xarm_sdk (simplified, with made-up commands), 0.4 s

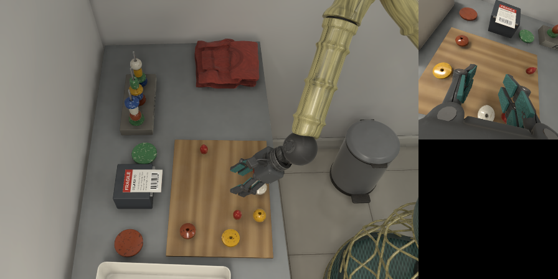R 712 8 120, 61 9 -79, 15 -99 0, 57. Base. Camera 688 596 1234, 10 -54 -84, -98 -18 -1
arm.set_servo_cartesian([711.6, 7.7, 120.2, 179.7, -38.0, 8.9])
arm.set_gripper_position(436)
base.move(0.0, 0.0, 0.0)

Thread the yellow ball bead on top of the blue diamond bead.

arm.set_servo_cartesian([649.2, 48.1, 102.4, 179.6, -37.5, 10.6])
base.move(0.2, 0.0, 0.0)
